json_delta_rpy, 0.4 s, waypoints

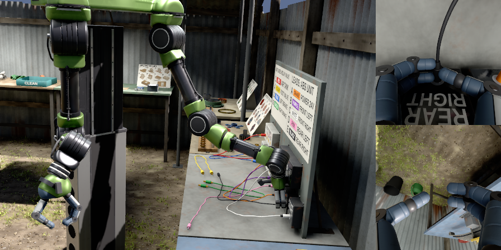R 370 -418 192, 26 -5 -96, 18 98 0, 25, tips 0 -21 130, 12 20 131, -12 20 131. L 539 476 54, 12 10 -99, -63 78 0, 4, tips 0 9 125, 12 -12 130, -12 -12 131. Base. Camera 1354 -896 766, -69 68 -24, 70 72 5

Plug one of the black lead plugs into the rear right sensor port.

{"right": {"position": {"x": 0.0, "y": 0.0, "z": -0.1}, "thumb": {"thumb_x": 0.0, "thumb_y": 0.2, "thumb_z": 0.0}, "index": {"index_x": 0.0, "index_y": 0.2, "index_z": -0.7}, "middle": {"middle_x": 0.0, "middle_y": 0.3, "middle_z": -0.4}}, "left": {"position": {"x": 0.0, "y": -0.4, "z": -0.1}, "rotation": {"roll": 0.3, "pitch": -0.6, "yaw": -0.6}, "grip": 0.13, "thumb": {"thumb_x": 0.0, "thumb_y": 11.1, "thumb_z": 4.1}, "index": {"index_x": 0.0, "index_y": -8.0, "index_z": 0.0}, "middle": {"middle_x": 0.0, "middle_y": -6.9, "middle_z": 0.0}}, "base": {"forward": -0.3, "left": -0.3, "turn_left": 0.0}}
